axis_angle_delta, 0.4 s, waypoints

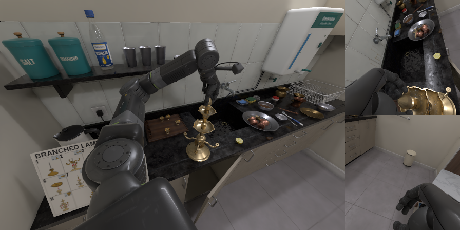R 96 -733 221, 9 32 -94, 96 -27 0, 19, tips 15 30 124, 23 64 125, 7 64 125, -10 40 66, -22 39 59. L 428 366 386, -12 -4 -99, -95 -30 13, 33, tips 15 -23 124, 24 -70 125, 6 -71 125, -10 -40 66, -22 -39 60. Base. Head 57 38. Camera 36 71 666, 43 66 -62, 84 -54 0

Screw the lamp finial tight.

right position: 0.0 0.0 0.0; thumb: 0.0 0.0 0.0; index: 0.0 -0.1 0.0; middle: 0.0 0.0 -0.1; ring: 0.0 0.0 0.0; little: 0.0 -0.1 -0.1
left position: -0.2 -0.1 0.1; rotation: 0.33 -0.94 -0.10 6.9; gripper: 3.3; thumb: 0.0 0.0 0.0; index: 0.0 0.0 0.0; middle: 0.0 0.0 0.0; ring: 0.0 0.0 0.0; little: 0.0 0.0 0.0
base: 0.0 0.0 0.0
